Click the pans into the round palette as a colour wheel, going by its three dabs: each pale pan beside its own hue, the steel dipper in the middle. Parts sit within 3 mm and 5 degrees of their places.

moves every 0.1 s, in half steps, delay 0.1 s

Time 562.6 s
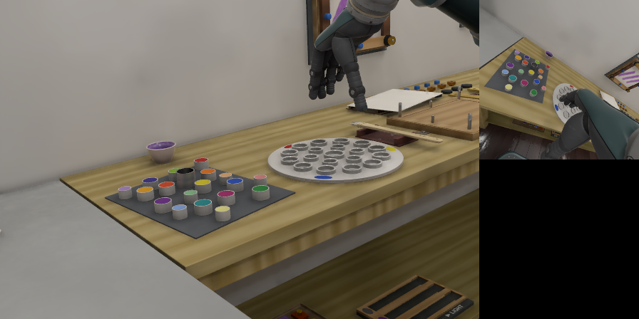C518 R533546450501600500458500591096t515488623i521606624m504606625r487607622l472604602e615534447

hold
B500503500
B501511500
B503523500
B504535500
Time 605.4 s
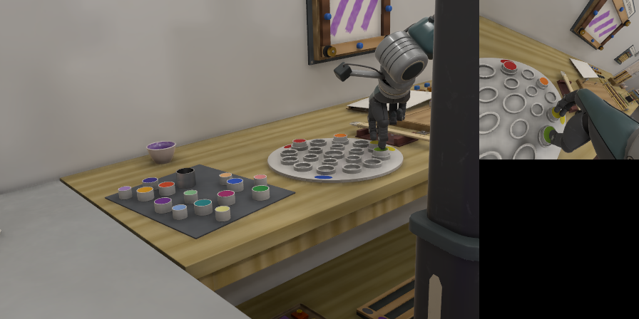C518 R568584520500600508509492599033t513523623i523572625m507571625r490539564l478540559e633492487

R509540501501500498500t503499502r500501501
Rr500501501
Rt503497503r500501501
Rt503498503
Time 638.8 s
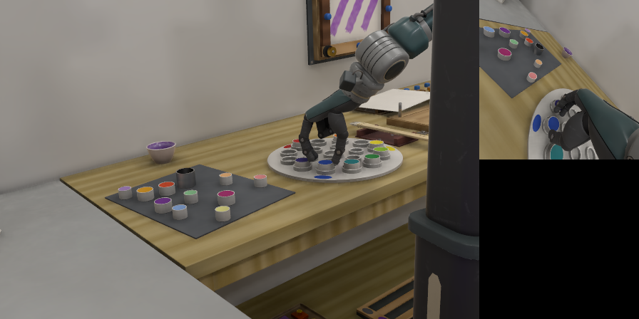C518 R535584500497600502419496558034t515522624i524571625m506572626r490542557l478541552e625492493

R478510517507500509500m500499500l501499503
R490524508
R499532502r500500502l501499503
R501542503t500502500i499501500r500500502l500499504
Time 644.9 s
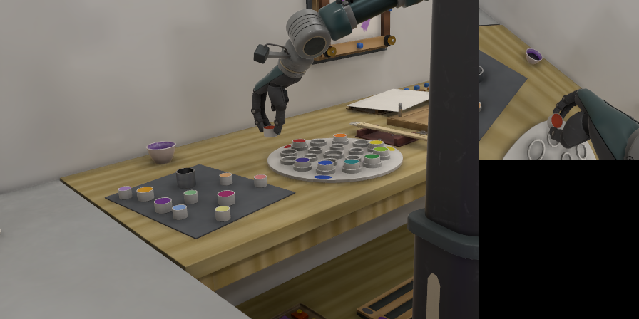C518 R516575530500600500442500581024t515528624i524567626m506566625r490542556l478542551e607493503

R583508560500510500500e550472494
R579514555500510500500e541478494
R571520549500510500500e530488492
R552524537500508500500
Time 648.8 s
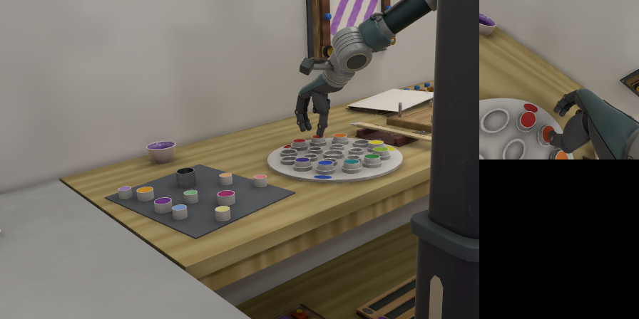C518 R537585552496600505451494587036t515520623i524571626m507572625r490540566l479539559e613493500

R503506499t501505502
R496484495t500500501i500499500m500499500
R485468486506502501500t500505499i499497499m500497499
R461458468503504502500t499500499i499500500m500499500
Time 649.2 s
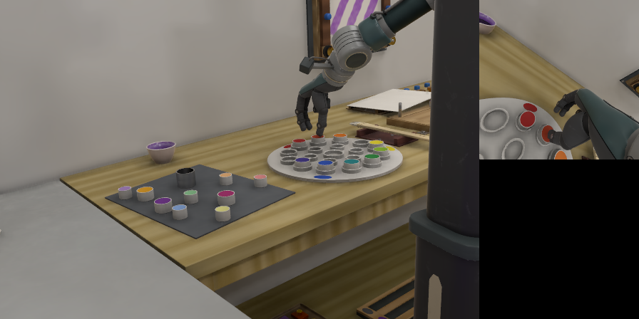C518 R537583552497600506451493587034t516522625i524571626m507571625r490540566l479539559e615492500

R439462446500506500500e481504505
R419474432i500501500e460514509
R409486426498504499500e445524507
R404492426498504499500e435532504
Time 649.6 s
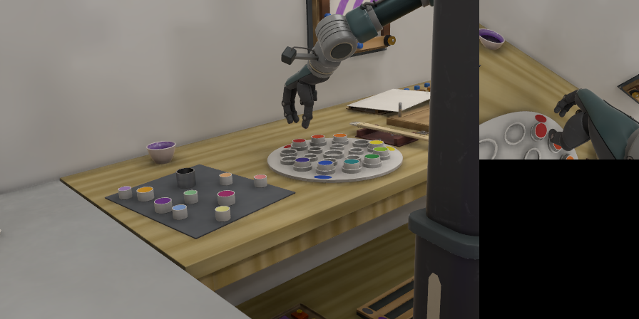C518 R524577542497600506453493588033t515523624i523571625m507570625r490540566l479539559e608495501

R404494423498506499500e428536500
R405498421498506499500e421538496
R403500420498504499500e417538491
R403500420498504499500e412536488
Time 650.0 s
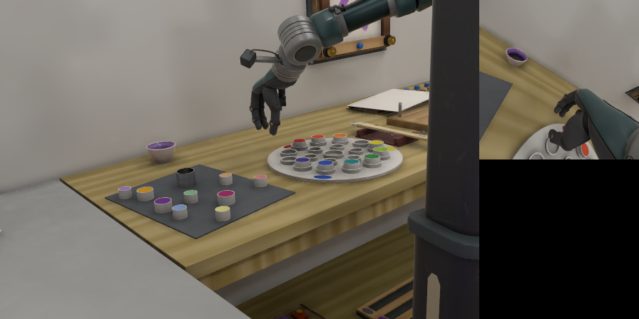C518 R505576527497600505457495590033t515523624i523570625m507570625r490540566l479539559e593502500

R404498423497504498500e408532483
R404498423497504498500e404528478
R404498423498504499500e401526472
R405502421498506499500e400524465
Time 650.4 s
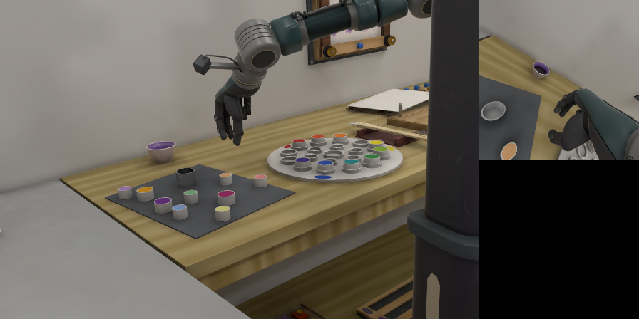C518 R488576514498600503459497591033t515523624i523570625m507570625r490540566l479539559e579507497

R405500421498506499500e399520459
R404502423498504499500e398514452
R404504423498504499500e398510445
R411510427498504499500e403506441
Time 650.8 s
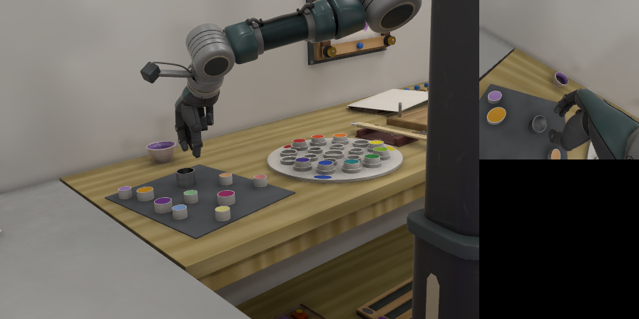C518 R466577497499600502463498593033t515523624i523570625m507570625r490540566l479539559e554512487

R421516433498504499500e411504439
R438522448498504499500e428500444
R456526465498504499500
R475526479
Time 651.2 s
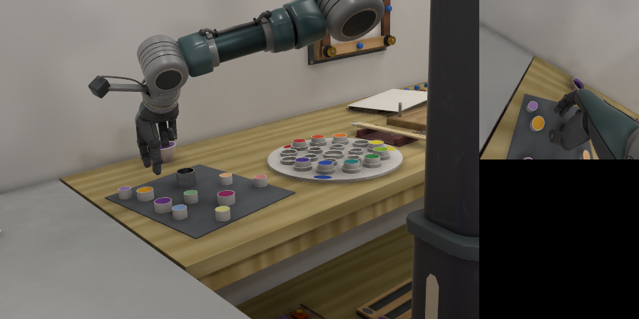C518 R451580485500600500466500594033t515523624i523570625m507570625r490540566l479539559e539512475

R490522489
R498514496
R501508498
R501504498
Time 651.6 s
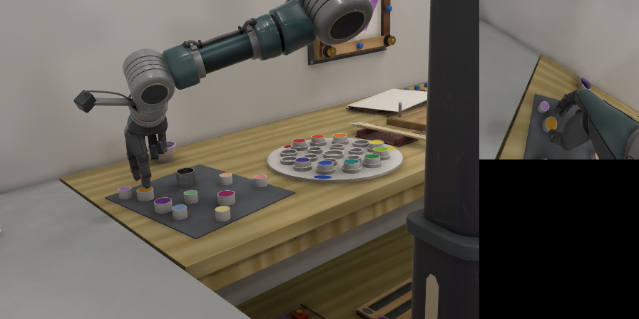C518 R449584483501600500466500594033t515523624i523570625m507570625r490540566l479539559e536512472

hold
hold
hold
R501508498
R502518497
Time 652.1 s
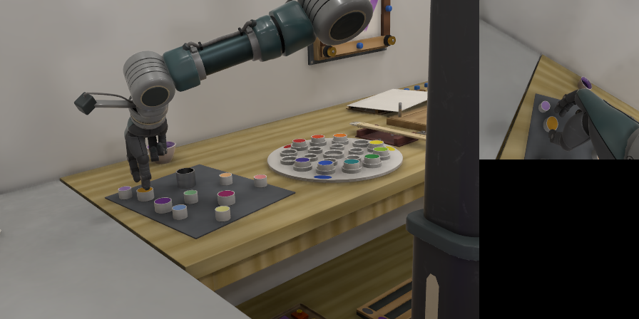C518 R449585483501600500466500594033t515523624i523570625m507570625r490540566l479539559e536512472

R502524497
R501522498t500503500i500498500m500497500
R501514498t500505500i500496500m500495500
R501508498i500496500m500495500
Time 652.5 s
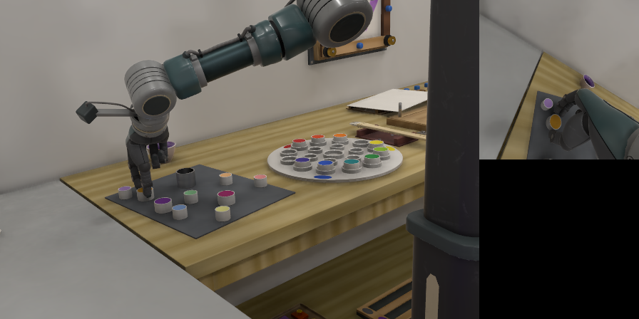C518 R449589483501600500466500594030t515524624i523570625m507569625r490540566l479539559e536513470

R501500498t500504500i500496500m500496500
R501496498t500504499i500499500m500498499
R501486498t501512497i500495499m499494498r500500498l500500498
R503474499500502500500t502520494i499492497m499491496r500500497
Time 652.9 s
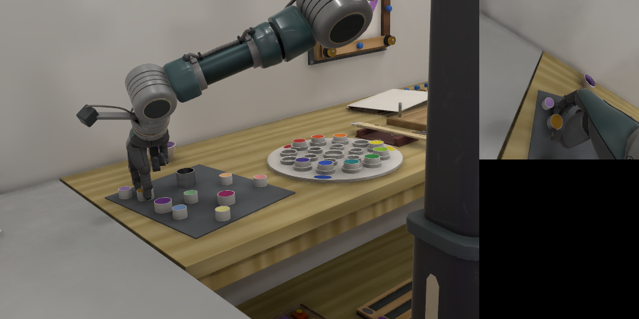C518 R449589483501600500466500594026t515526624i524567626m507567626r490540566l479539559e536513470

R508456502500504500500t502520494i499491497m499490496l500500497
R518446508500508500500t501521494i499490497m500488496r500500497e519492534
R547448523500510500500r500500497l501501498e545496550
R576458537500510500500l501501498e571502558
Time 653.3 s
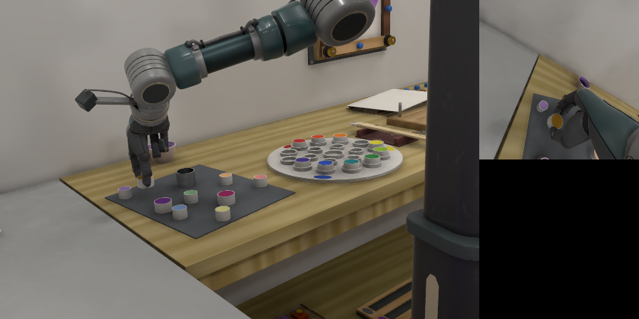C518 R450582484500600500469500595024t516528624i524566625m506566625r490540562l479539556e538513474

R596472547500510500500r500500497l501501498e589506557
R602484548500510500500e594506550
R602494548500510500500r500501497l500500498e593504543
R602498548500510500500e594500537
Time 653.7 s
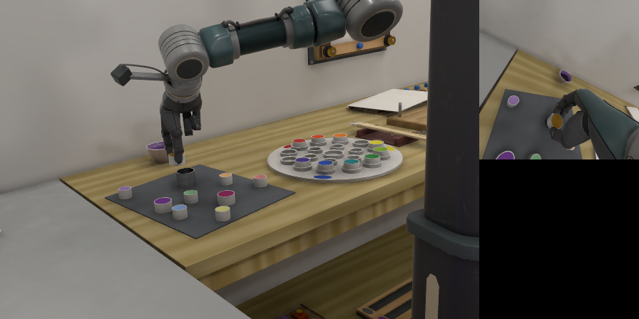C518 R470575493500600500476500597023t515528624i524566625m507566626r491540559l479540554e559514487

R602500548500510500500e593496531
R602500548501510498500r499501498l500501499e592492528
R600500547501510498500e591488523
R599500549500510500500e591484519
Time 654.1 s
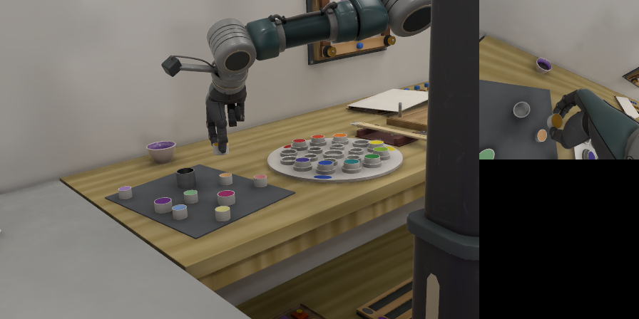C518 R488575502500600500482500598023t515528624i524566625m507566626r490541557l479541552e573513491

R599500549500510500500e591480514
R599500549500510500500r500502499l500501499e590478513
R598500546498510499500e588474508
R600502547499510497500e588470505
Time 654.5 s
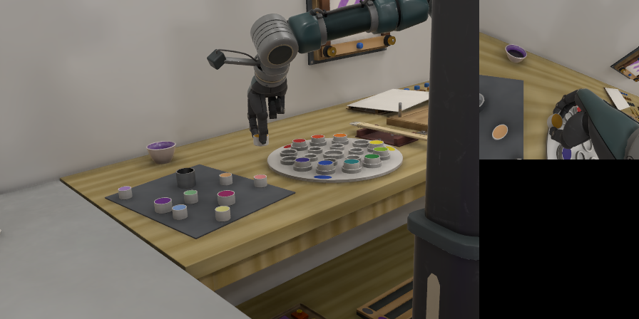C518 R511575513500600500490500599023t515528624i524566625m507566626r490543556l478542551e596508495

R600500547501510498500e585466501
R600500547500510500500e583464497
R600500547500510500500e580462494
R600502547500510500500e575462491
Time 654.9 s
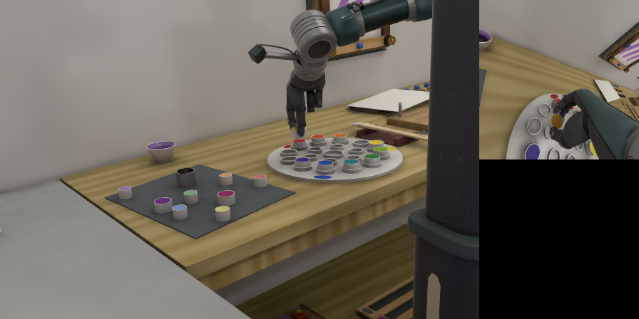C518 R531575523500600499497501600023t515528624i524566625m507566626r490543555l478542551e613501494

R599504549501510498500e569462489
R597508548501510498500e563462488
R590514544500510500500
R580520538500510500500t503520493i498490497m499488495
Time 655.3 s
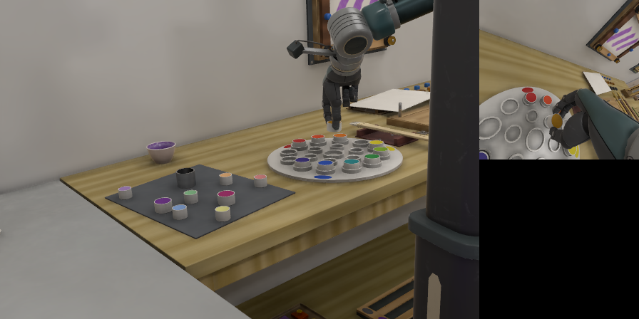C518 R551577533500600500504500600023t515528624i524566625m507566626r490543555l478542551e625494492

R558524527500508500500
R538526518501508498500
R519524507
R504518500
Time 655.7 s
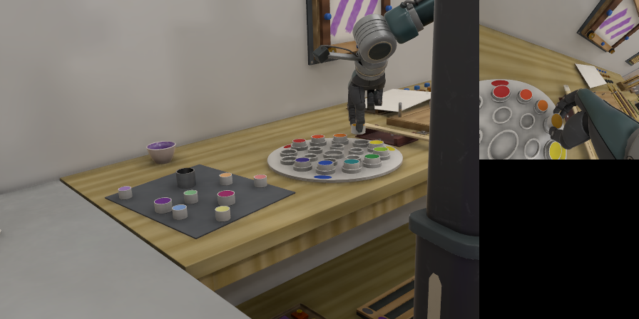C518 R562581538500600499509501600023t516528624i524566625m506566625r490543555l478542551e628493490

R499510497502500501500
R499504497t501520494
hold
hold
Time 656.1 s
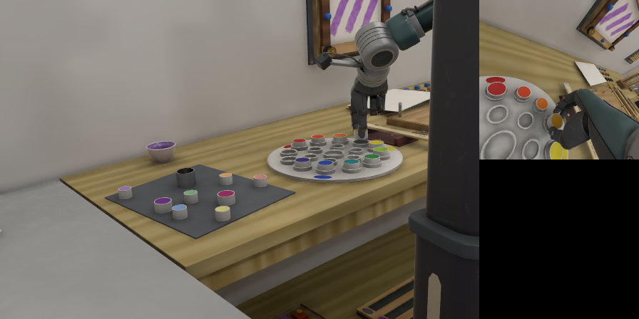C518 R562584538500600500510500600023t516528624i524566625m506566625r490543555l478542551e628494490

R498500499
hold
hold
R500504496
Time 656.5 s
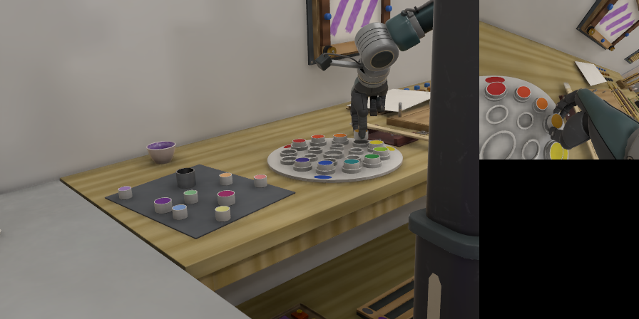C518 R562584539500600500510500600023t516527624i524566625m506566625r490543555l478542551e628494490

R500512496
R500516496
R498514496t500516496i499492498m500492497
R498510496t500505499i499497500m500497499
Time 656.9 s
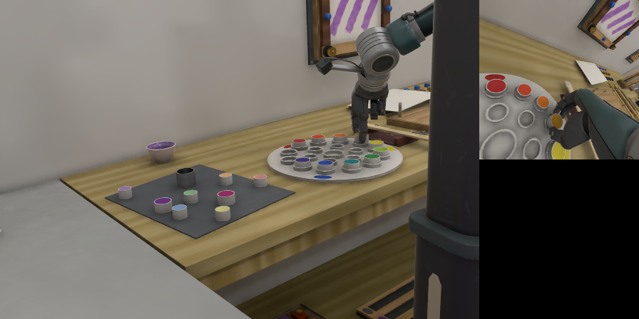C518 R563587538500600500510500600023t516527624i524566625m506566625r490543555l478542551e627496489

R499508497t500499500i500501500m500501500
Ri500502500m500501500
Rt500499500i500502500m500502501
R499498497t500498500i500503500m500503501
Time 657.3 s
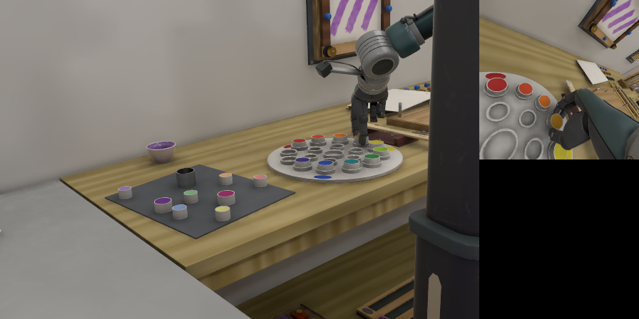C518 R562587538500600500510500600027t516525624i524568625m506566625r490543555l478542551e627496489

R501492498t500497500i500503500m500504501
R502482501503500499500i500501500m500505501
R500474507505500499500m500504500r500499501l500499501e508484507
R502476520512500500500i500501500m500502499r500499502l501497503
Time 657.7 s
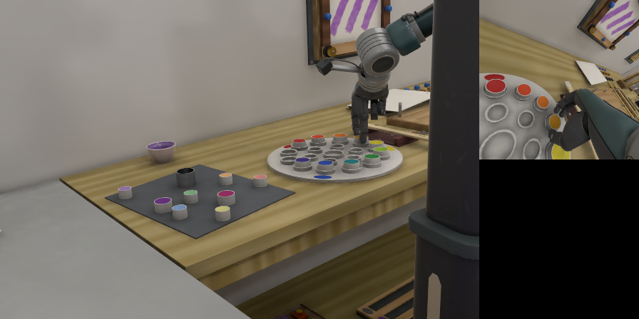C518 R563585539501600502510498600033t516522624i524570625m506571626r490543556l478542551e628495490

R504488533514500499500r500498506l501497504
R505508526510500499500t499500500r500499504l500499504
R503524511r500498507l500499503
R502532501r500499505
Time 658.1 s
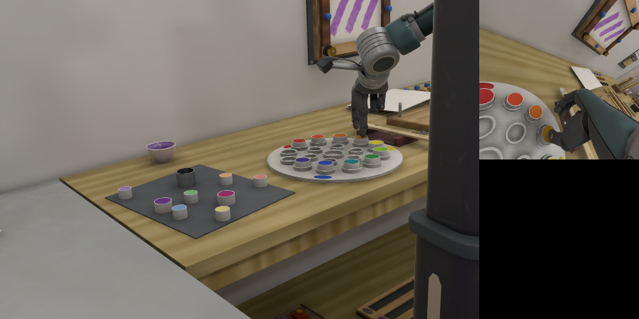C518 R563584544500600508509492599035t514521624i524571625m506572625r490541561l478540555e627495490

R506542497l501500502
R508542498r500500502l501500502
hold
Rt502500502l500500502
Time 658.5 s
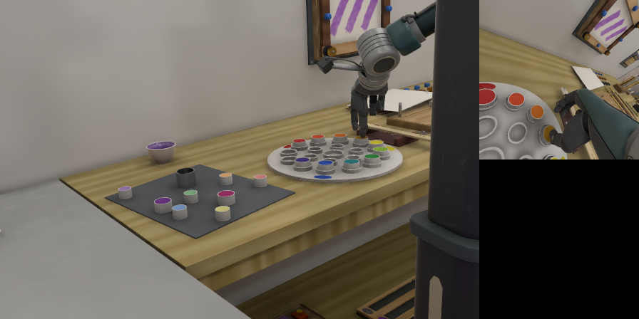C518 R563585544499600507509493599034t514523623i524571625m506572625r490540565l479539558e626495490

hold
Rt502500503
R506526497
R506504497t503500502
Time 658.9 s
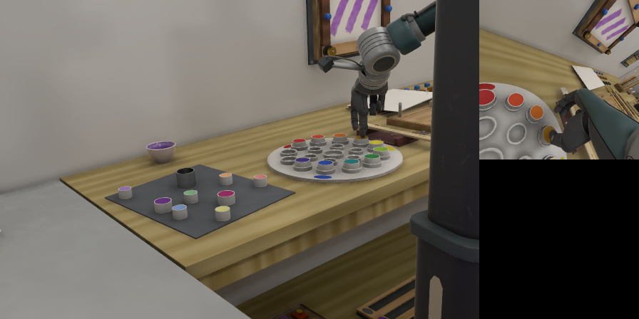C518 R563584544499600506509494599034t515522624i524571625m506572625r490540566l479539559e627495490

R500486493505500496500t501499500
R484468484504496498500t499500499m500499500
R459458467503494499500e496490507
R437462449503492499500t499501500e482502510
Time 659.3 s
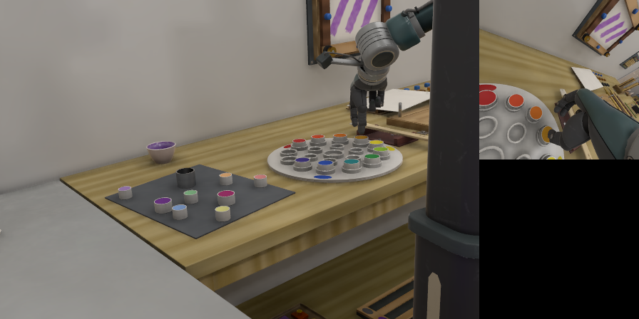C518 R561580542500600507507493599034t516522624i524571625m506571625r490540566l479539559e628494491

R419476436501492498500e466518510
R410488431498492499500e456532509
R406492431498492499500e448536506
R407496429497492501500e441540505
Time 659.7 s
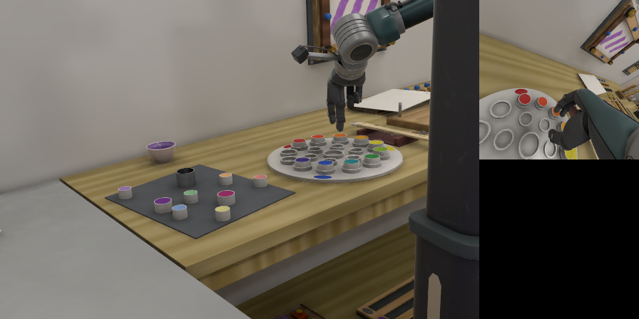C518 R544576530501600507502493600033t515523625i524571625m506571625r490540566l479539559e619499492

R407498429497492501500e438540503
R410500429498492499500e434540501
R408500428498492499500e428540497
R407500429498492499500e424538495
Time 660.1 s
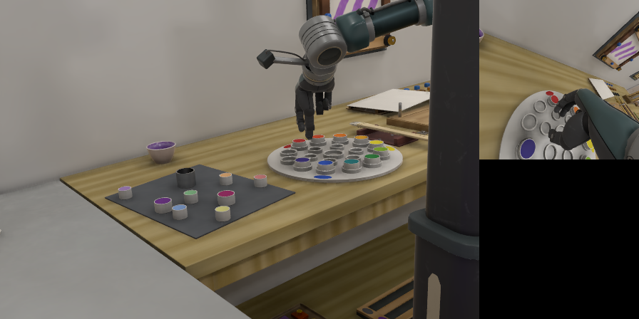C518 R525576516500600505496495600033t515523625i524571625m506571625r490540566l479539559e606507492

R407500429497492501500e422536491
R409498430497492501500e418532489
R409498430497492501500e416530486
R407498429498492499500e413528482
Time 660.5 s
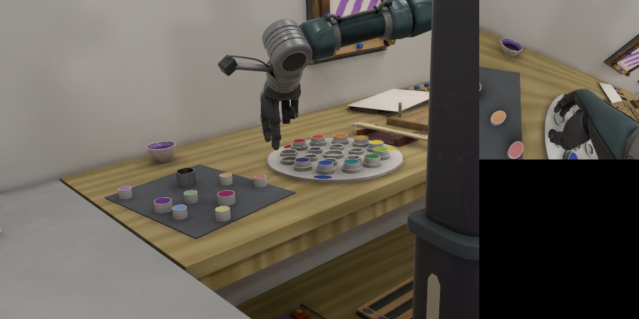C518 R507576502500600504491496600033t515523625i524571625m506571625r490540566l479539559e589514490

R407500429498492499500e412524476
R407500429498492499500e412520472
R409500430499492502500e411516469
R409500430499492502500e411514466
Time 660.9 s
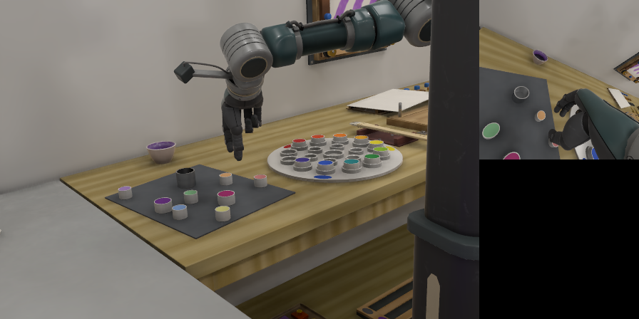C518 R488576489500600502485498599033t515523625i524571625m506571625r490540566l479539559e571518485

R409502430498492499500e411510462
R407504429498490499500e411506455
R412510432497490501500e417500452
R421514437497492501500e426498452
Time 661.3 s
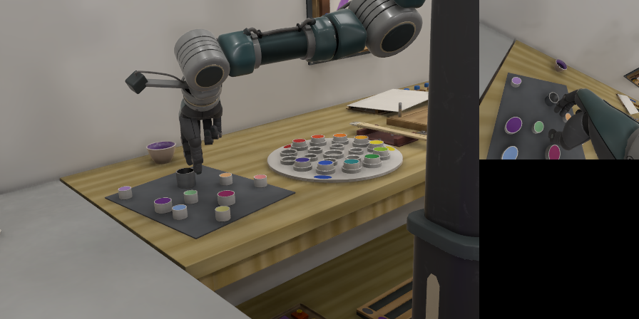C518 R470577475500600501479499598033t515523625i524571625m506571625r490540566l479539559e554520476

R438520452497494501500e441498458
R456526465499494502500e457500466
R475528479500496500500e476500477
R488522488
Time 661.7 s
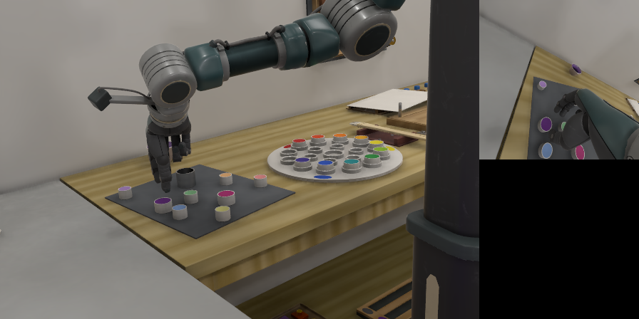C518 R460582468500600500475500597033t515523625i524571625m506571625r490540566l479539559e544519469

R498514496
R500508500
R503504499
hold
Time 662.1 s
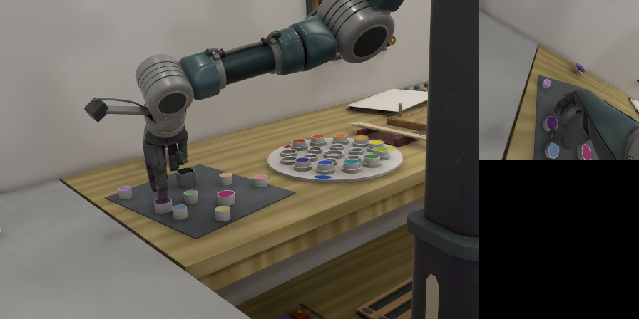C518 R460585467500600500475500597033t515523625i524571625m506571625r490540566l479539559e543520468

R501500498
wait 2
R501508498
R503518499
R501524498
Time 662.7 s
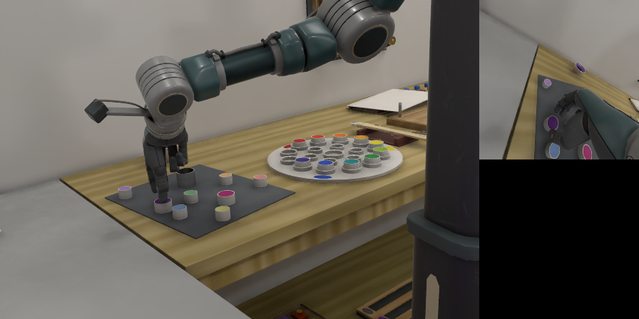C518 R460586467500600500475500597033t515523625i524571625m506571625r490540566l479539559e543520467

R501522498t500503500i500498500m500498500
R501516498t500505500i500496500m500496500
R501508498t500505500i500496500
Rt500504500i500496500m500496500
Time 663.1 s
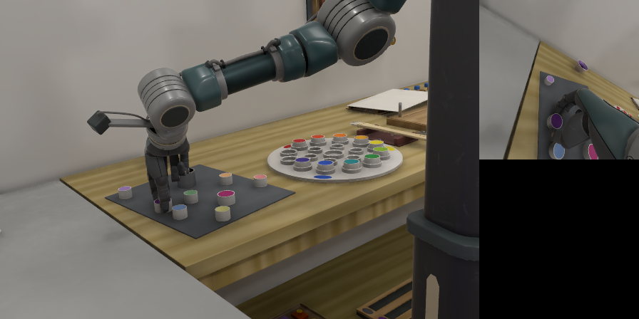C518 R460590467500600500475500597027t515526625i524568625m506568625r490540566l479539559e543521466

R501496498t500501499i499500500m500501500
R501486498t500509498i499497499m500497499r500500499l500500499
R503474499t501517495i499493498m500494498r500500497l500500497
R509458505500502500500t502521493i499490497m500490496l501500497
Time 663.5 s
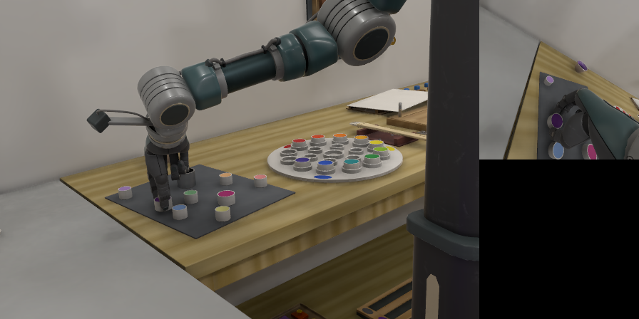C518 R460587467500600500475500597025t515528624i524568625m506568625r490540565l478539558e544520467

R521448515500506500500t502520494r500500497e519492532
R544450535500508500500i499489497m500490496r500500497l501501498e540494547
R564458553500508500500l501501498e560496556
R578472564500508500500m500490497r500500497l500500498e574498555
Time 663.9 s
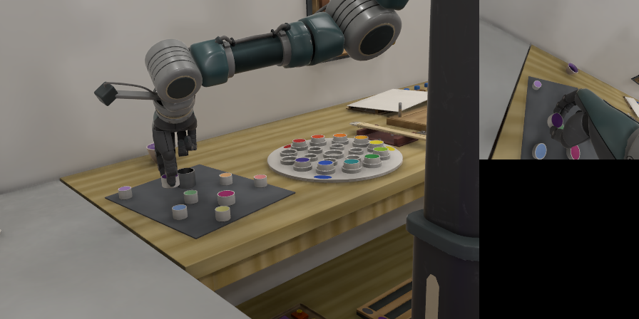C518 R467578474500600500480500598023t515529624i524568625m506567624r490540561l479540555e551520475

R582482566500510500500r500500497l500500498e577496550
R583492567500510500500e581494543
R582496566500508500500r500501498l500501498e582492539
R582498566500508500500e581488536
